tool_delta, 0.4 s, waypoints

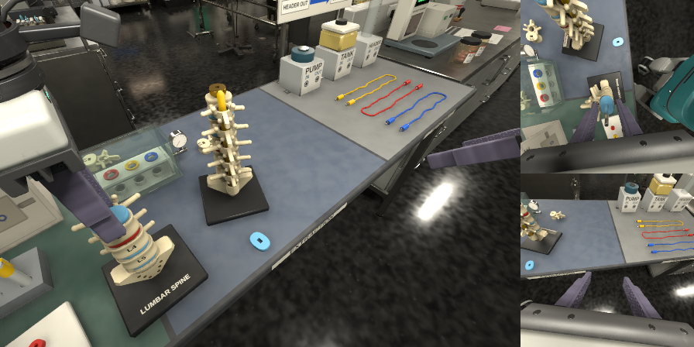R 326 260 295, -24 78 57, 92 -1 40, 75. L -192 246 163, 0 100 1, 64 0 -77, 42. Base. Head 5 46. Camera 443, 0 72 69, 100 0 0

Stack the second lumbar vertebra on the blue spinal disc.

R500500500 L500500500500500500562
